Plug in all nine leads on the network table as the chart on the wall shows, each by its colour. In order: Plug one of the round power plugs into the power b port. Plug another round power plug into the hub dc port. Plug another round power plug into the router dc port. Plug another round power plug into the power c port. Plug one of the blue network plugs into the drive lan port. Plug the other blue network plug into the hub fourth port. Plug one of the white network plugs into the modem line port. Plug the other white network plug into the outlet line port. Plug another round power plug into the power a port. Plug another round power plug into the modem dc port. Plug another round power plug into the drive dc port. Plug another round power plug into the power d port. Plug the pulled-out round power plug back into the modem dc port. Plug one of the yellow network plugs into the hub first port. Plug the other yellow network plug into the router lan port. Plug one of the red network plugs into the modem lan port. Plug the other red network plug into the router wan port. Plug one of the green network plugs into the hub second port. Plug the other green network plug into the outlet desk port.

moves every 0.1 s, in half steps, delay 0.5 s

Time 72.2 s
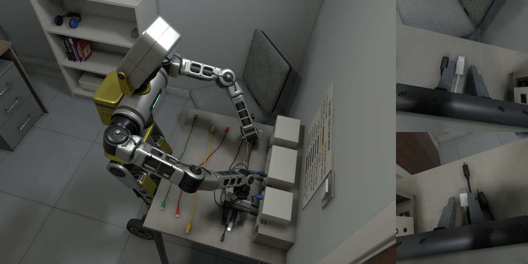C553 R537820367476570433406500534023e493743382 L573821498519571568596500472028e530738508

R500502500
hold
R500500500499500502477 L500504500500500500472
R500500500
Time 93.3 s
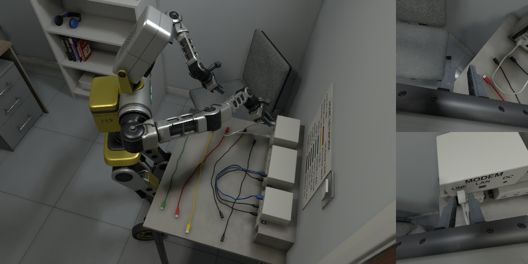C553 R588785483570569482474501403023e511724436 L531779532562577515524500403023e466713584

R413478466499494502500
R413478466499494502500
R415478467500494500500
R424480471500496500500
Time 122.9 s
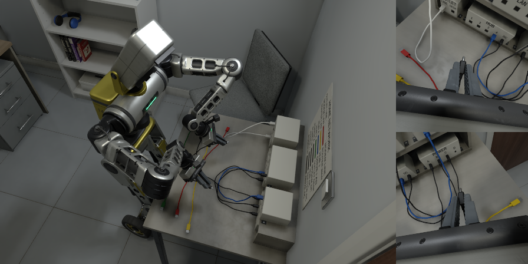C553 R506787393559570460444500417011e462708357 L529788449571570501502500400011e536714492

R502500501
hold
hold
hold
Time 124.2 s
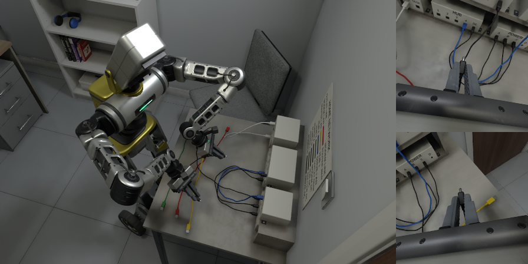C553 R502789381558570459443500418011e444707351 L529785431570570488483500402011e536710480

R586550493501486498500 L548504452
R584554508 L547508465
R578550514 L545504471
R567546512 L536506482
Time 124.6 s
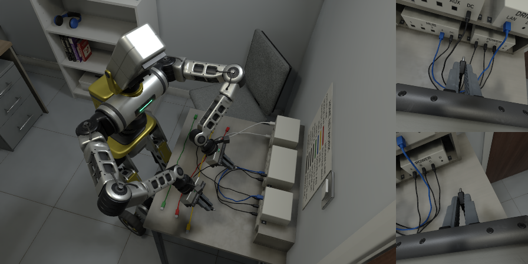C553 R517793372566570474464500407011e435716345 L540782413568571481473500404011e535708477

R557536506 L528504489
R551530500 L515502495
R548526498 L504500498
R539520498
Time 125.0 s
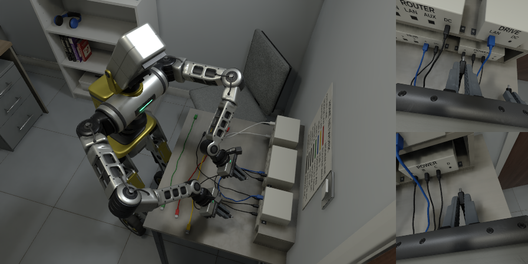C553 R535803371569570481473500404011e447726353 L550783403568571481473500404011e534710474

R527514498
R515506498
hold
hold
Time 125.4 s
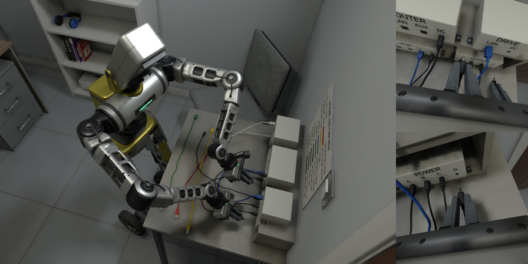C553 R548811371569570481473500404011e456732361 L555784401568571481472500404011e534711474

hold
R504502498
R510504495
R512502496
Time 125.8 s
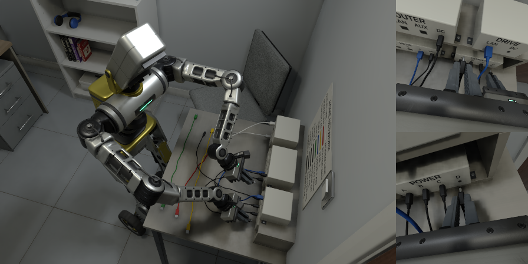C553 R553814370569570481473500404011e459734365 L555784401568571481472500404011e534711473

R509500496
R509500496
R510500499
R508500498
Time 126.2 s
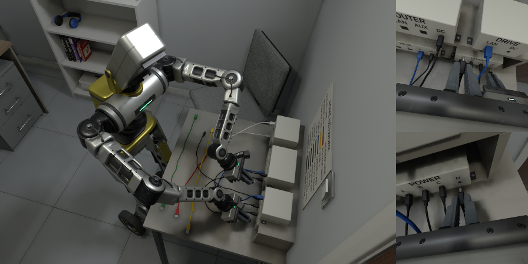C553 R554814370569570481473500404011e459734366 L555784401568571481472500404011e534711473

R509500496
R509500496
R511498497499500497500
R515498495
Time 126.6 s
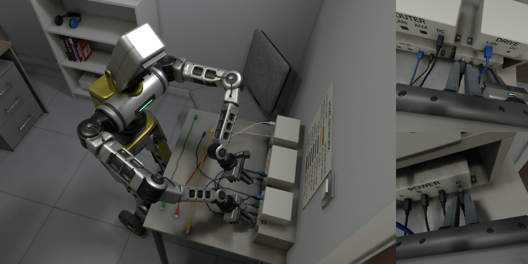C553 R556814369569570481473500404011e461734367 L555784401568571481472500404011e534711473

R518500494
R516500496499500497500
R519500495
R519500495e504514509
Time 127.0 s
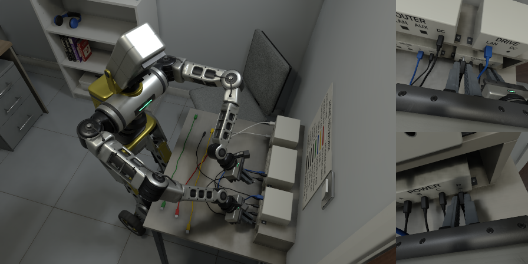C553 R557814369569570481473500404011e461735369 L555783401568571481472500404011e534711473

R519500495e501516510
hold
hold
R519500495
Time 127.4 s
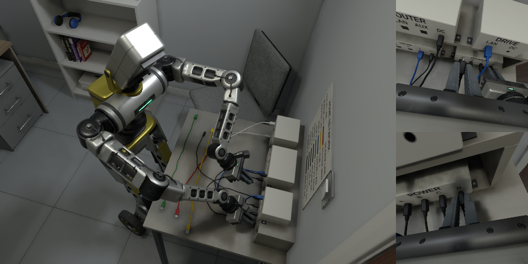C553 R559814368569569480472500404011e462735370 L555783401568571481472500404011e534711473

hold
hold
R514500497
R508500498499500497500
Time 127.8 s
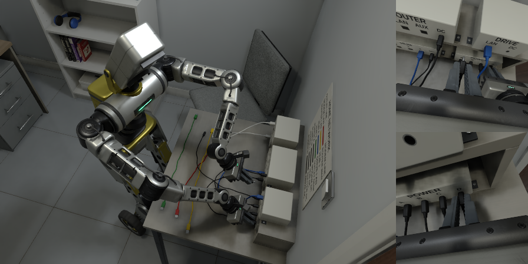C553 R559814368569570481472500404011e462737370 L555783401568571481472500404011e534711473

R502500501500500500500
R496500502
R495500504
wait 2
R500498500500500500500
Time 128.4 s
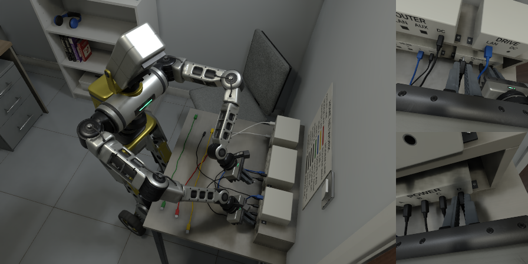C553 R559814368569570480473500404011e462736369 L555784401568571481473500404011e534711474

hold
hold
hold
R500500500
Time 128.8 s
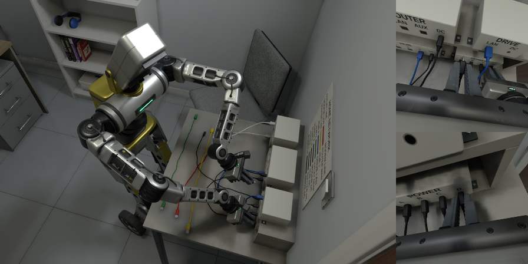C553 R559814368569570480472500404011e461736369 L556784401568571481473500404011e534711473

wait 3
R500500500500500500510
R500500500500500500509
hold
R491496504
R474488508
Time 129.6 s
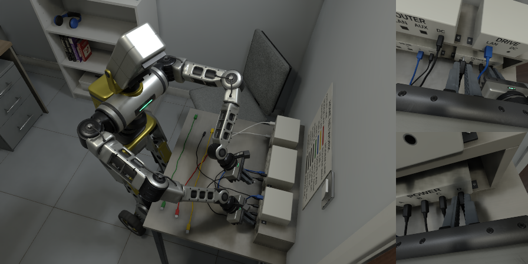C553 R559814368569570480472500404011e461736369 L555784401568571481472500404011e534711473

R460474509500502500500
R449458511500504500500
R441438509500510500500
R437424504500518500500
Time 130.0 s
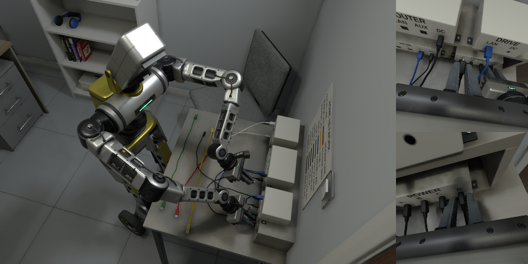C553 R559814369569570480473500404020e461736368 L555784401568571481472500404011e534711473

R430420500502524501500
R420426496501526503500
R412438491501528503500 L498500492
R401454487502528504500 L494502480
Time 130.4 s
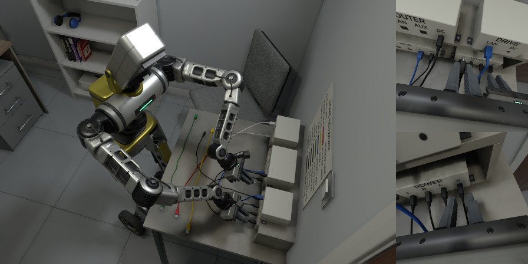C553 R549807371568570479470500405020e454729358 L555784401568571481472500404011e534711473

R394470483504530505500 L489504461
R391478479504530505500e447474472 L486504442
R391482479503530507500 L482504429498500499500
R390484481505528508500 L479506419
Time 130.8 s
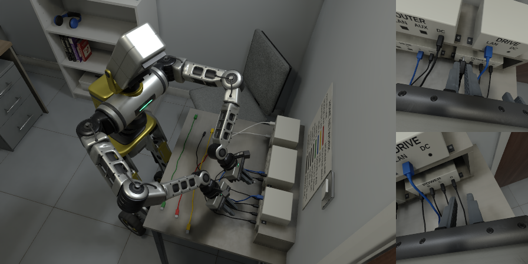C553 R533790371563570467454500411020e444718350 L555784401568571481473500404011e534711473

R398488483505526508500 L486508426
R410488483504524505500 L499504439
R431490486502520504500 L513504459
R452494490501514503500 L521504477
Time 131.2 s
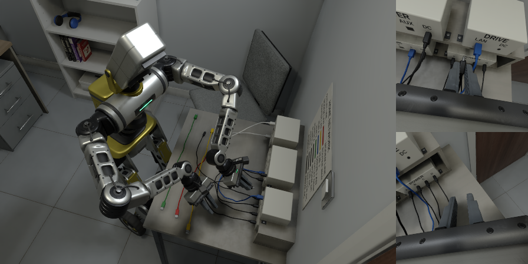C553 R510783367553573457436501423020e432713344 L553784391568571481473500404011e529714463

R474498496501508503500 L518502490
R489500498 L508502498
R498500499
hold
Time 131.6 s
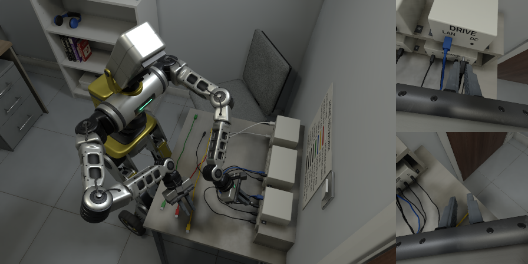C553 R489780363542576450423501436020e420712340 L551786376568571481473500404011e520720452

hold
hold
L505498499
L511498497
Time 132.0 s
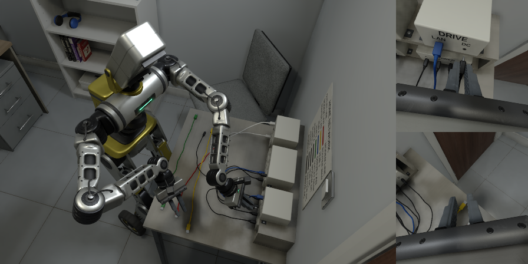C553 R484779363539577449420500440020e418712340 L554786374568571480473500404011e520721452

L514500497
L512500496
L509500496
L508500498
L510498499
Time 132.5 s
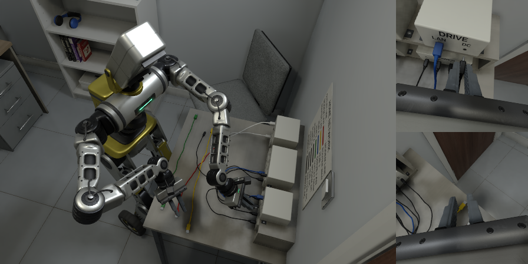C553 R484779363539577449420500440020e419712340 L555786374568570480473500404011e520721452

L511498497501500498500
L509500496499500497500
L512500496
L516498496
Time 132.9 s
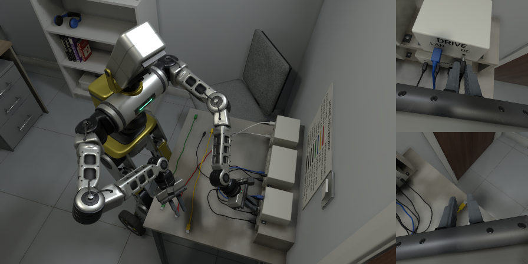C553 R484779363539577449420500440020e419712340 L557786373568571480473500404011e519722451

L521496496
L522496495499500495500
L525494494
L523492493
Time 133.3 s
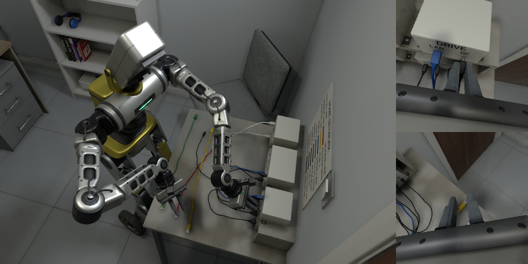C553 R484779363539577449420500440020e419712340 L558786373568570480473500404011e519722451

L526492492
hold
hold
hold
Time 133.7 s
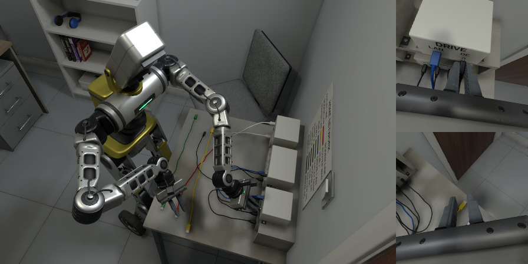C553 R484779363539577449420500440020e419712340 L560787372568571481473500404011e518723450

hold
L515494495
L508494498498502496500
L503494499
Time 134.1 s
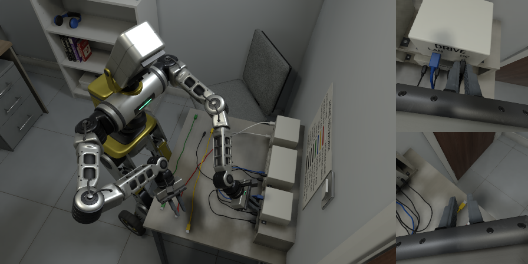C553 R484779363539577449420500440020e419712340 L560787372568571482473501404011e518723450

L497494501498500499500
L496494500
hold
L496494500499500497500
hold
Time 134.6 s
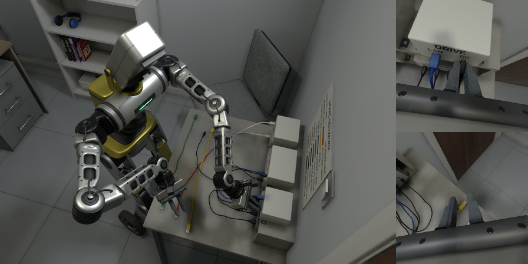C553 R484779363539577449420500440020e419712340 L560787372568571481473500404011e519723450

L499498502500500500500
hold
hold
hold
L500500500500500500500
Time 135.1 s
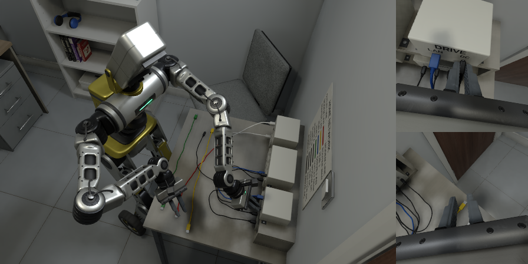C553 R484779362539577449420500440020e419712340 L560787372568571481473500404011e519723451

hold
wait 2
L500500500500500500510
L500500500500500500509
hold
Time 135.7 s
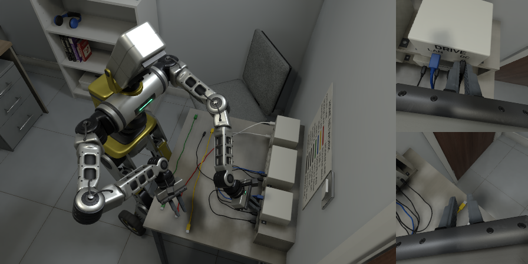C553 R484779363539577449420500440020e419712340 L560787372567571481473500404011e519723451

hold
hold
L491494504499500497500
L477488507
L466482514
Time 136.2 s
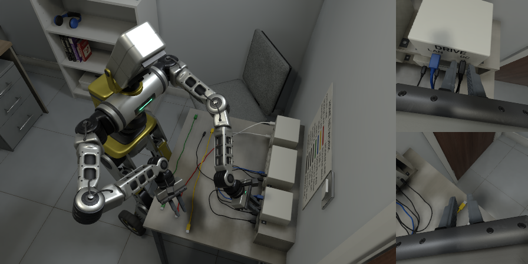C553 R484779363539577449420500440020e419712340 L560787372567571481473500404020e519723451

L455478524
L446476540500502500500
L443476556500504500500
L442478570500506500500
L441478574502506501500
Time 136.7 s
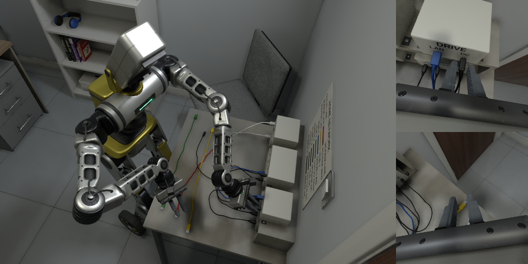C553 R484779363539577449420500440020e419712340 L557785373568571480472500404020e520720452

L443478575502506501500
L445478572500506500500
L449480565500504500500
L457484556502502501500
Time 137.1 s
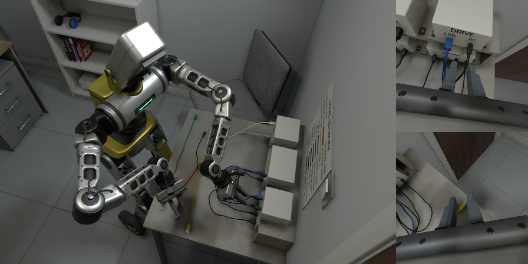C553 R484779363539577449420500440020e419712340 L545780383568570478470499405020e526711460

L467488543502502501500
L478492529500502500500
L486496515
hold
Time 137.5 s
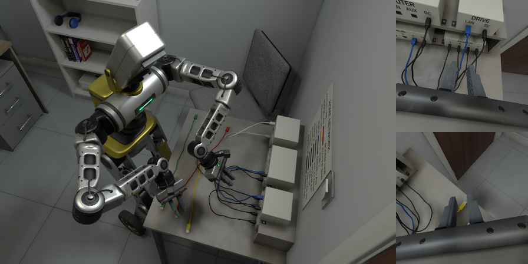C553 R484779363539577449420500440020e419712340 L532775399567570475465499406020e531704469

hold
hold
B501500505
B502500518
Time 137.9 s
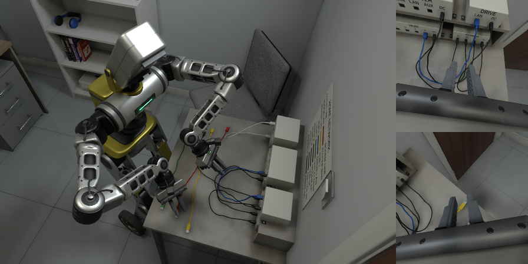C553 R484779363539577449420500440020e419712340 L526772408566570473464499407020e531702471

L502500501 B504500535
R502500501 L502500504 B506500550
R503500502 B507500561
B507501565
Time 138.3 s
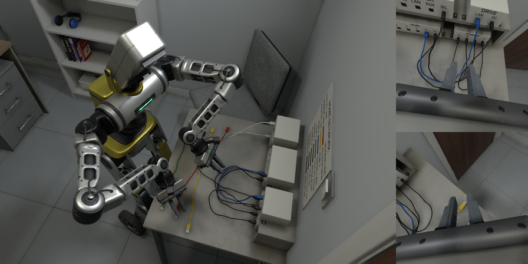C553 R485779363539577449420500440020e419712340 L526772408566570474464499407020e531702472

B507501563
B507500555
B505500543
B503500527
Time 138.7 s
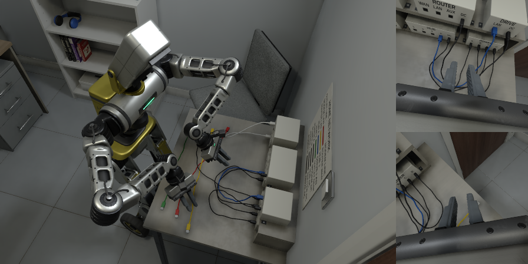C553 R501779371546577455430500429020e439712339 L535772422569570484478499403020e532702486

R498500499 B501500511
R497500498 L499500497
hold
hold
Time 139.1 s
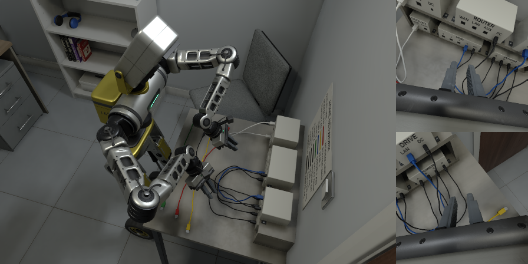C553 R518779384552577463442500418020e463712342 L543772440571570495494499400020e529702502

hold
L496504507500494500504
L490510517500488500500
L482516526499482502500
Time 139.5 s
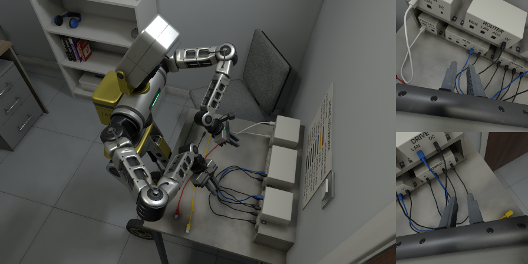C553 R519779386553577464444500417020e465712342 L544772442571570497496499400020e528702504

L476522537499474502500
L470528545499468502500
L467532550499466502500
L466532552500464504500
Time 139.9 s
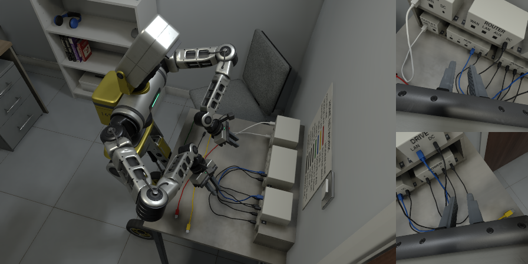C553 R519779386553577464444500417020e465712342 L543773444571570500501499400024e528703503

L465532551500462504500e500518488
L464532553499462502500e500506488
L464532553499462502500e499514490
L464532553500462504500e500510496
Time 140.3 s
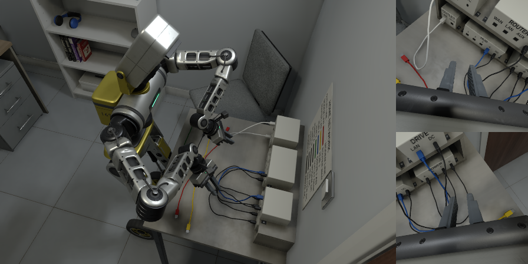C553 R519779386553577464444500417020e465712342 L537779453568572515523498403024e529708502

L465532551500462504500e501512498
L463532550499462502500e502522504
L462532552499462502500
L462534552498464503500
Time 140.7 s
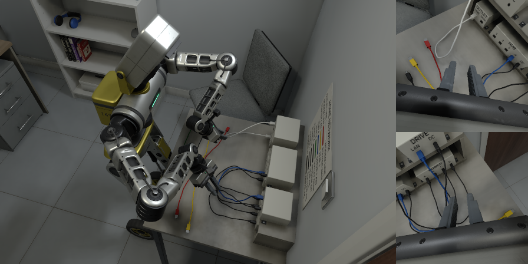C553 R519779386553577464444500417020e465712342 L529786465560573533550498413024e529711500

L462536547498464503500
L463542543499466502500
L466544538499468502500
L470546531499472502500
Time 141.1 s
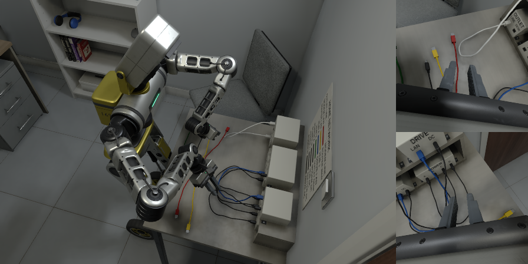C553 R519779386553577464444500417020e465712342 L520793476547575548572499431024e530716501

L475546527499474502500
L479538520499480502500
L486526512499488502500
L494512506
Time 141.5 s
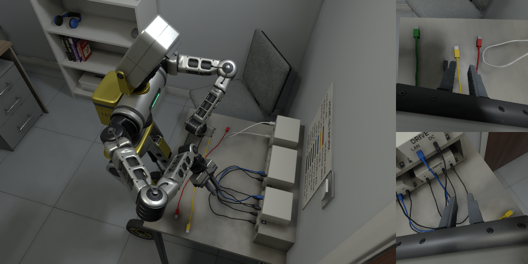C553 R519779386553577464444500417020e465712342 L512802485532576557588499452024e530725506

L499504502500498500500
hold
hold
L502514504500504500500
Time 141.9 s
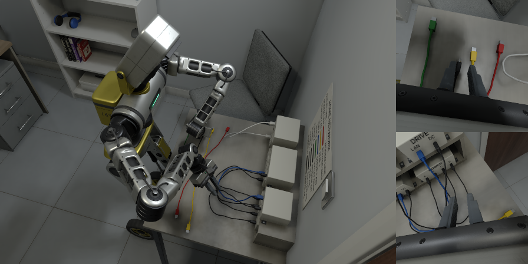C553 R519779386553577464444500417020e465712342 L508810490522577561594500466024e530731508

L503528507500506500500
L505536508500506500500
L503538507498506499500
L502534504
